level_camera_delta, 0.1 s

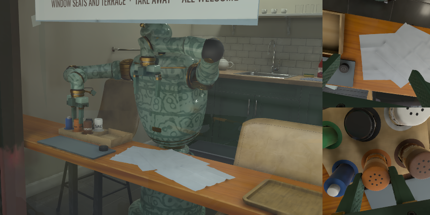R -397 395 1649, -1 100 0, 79 1 -62, 39. L -55 220 1478, 0 100 0, 79 0 -61, 110. Base. Camera 474, 1 19 98, 100 -4 0

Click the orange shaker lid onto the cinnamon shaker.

R500504501501500499490 L499500499 B500500500
